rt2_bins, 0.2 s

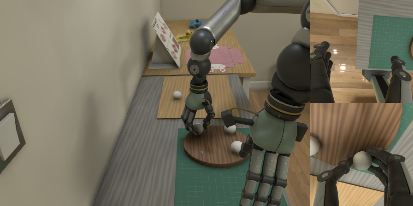R 572 -105 52, 1 0 -100, 90 44 1, 36, tips 0 -25 145, 23 19 146, 0 28 147, -23 19 146. L 485 346 222, 26 -1 -97, 0 -100 1, 126, tips 0 76 145, 23 -74 147, 0 -74 147, -23 -74 147. Base. Camera 599 802 617, 12 -88 -45, -99 -10 -7

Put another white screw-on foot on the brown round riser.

0 128 129 128 129 128 43 213 128 128 128 128 128 128 128 128 128 128 128 128 128 128 128 128 128 128 0 128 128 128 128 128 128 128 128 128 128 128 128 128 128 128
